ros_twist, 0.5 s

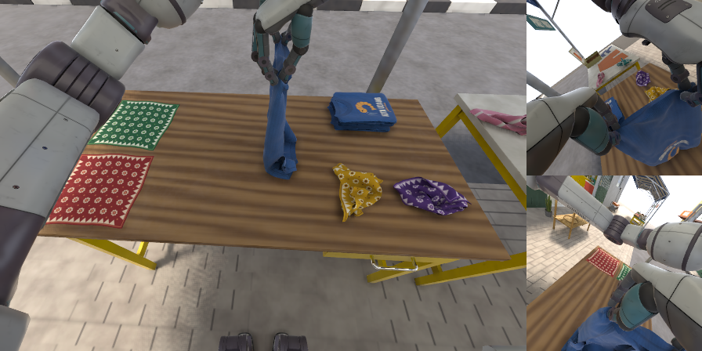R 620 -34 1165, -1 -1 -100, 5 100 -1, 0, tips 22 50 152, 30 69 154, 6 68 153. L 800 -44 1165, 1 0 -100, 5 100 0, 0, tips 23 -51 151, 30 -71 154, 5 -69 153. Base. Head 0 56. Camera 197 0 1407, 56 0 -83, 0 -100 0

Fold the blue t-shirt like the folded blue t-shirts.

right_twist: {linear: {x: 0.003, y: 0.093, z: -0.086}, angular: {x: 0.00, y: 0.00, z: 0.00}}
right_gripper: {position: 0.000}
right_thumb: {thumb_x: 0.000, thumb_y: 0.000, thumb_z: 0.000}
right_index: {index_x: 0.000, index_y: 0.000, index_z: 0.000}
right_middle: {middle_x: 0.000, middle_y: 0.000, middle_z: 0.000}
left_twist: {linear: {x: 0.005, y: 0.094, z: -0.087}, angular: {x: 0.00, y: 0.00, z: 0.00}}
left_gripper: {position: 0.000}
left_thumb: {thumb_x: 0.000, thumb_y: 0.000, thumb_z: 0.000}
left_index: {index_x: 0.000, index_y: 0.000, index_z: 0.000}
left_middle: {middle_x: 0.000, middle_y: 0.000, middle_z: 0.000}
cmd_vel: {linear: {x: 0.000, y: 0.000}, angular: {z: 0.000}}
head: {pan: 0.00, tilt: 0.00}
